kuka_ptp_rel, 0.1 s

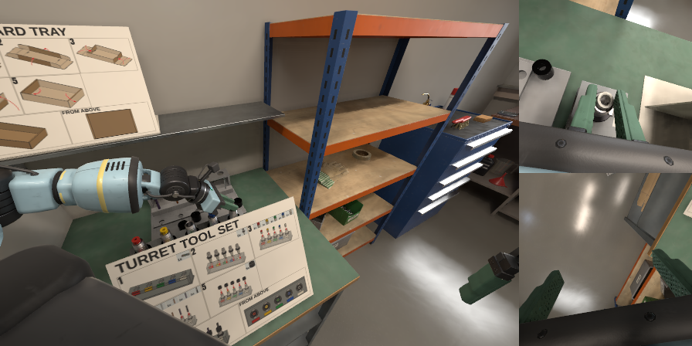R joints 91 62 -56 131 -76 111 -101, 319 -280 302, 0 1 -100, 17 99 1, 110. L joints 98 69 -105 114 -104 31 10, 497 267 155, 52 -46 -72, -64 -76 2, 22. Torso joints 503. Base. Camera 115 30 604, 76 28 -58, 34 -94 0

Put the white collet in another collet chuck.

L: GRIP(33.5)
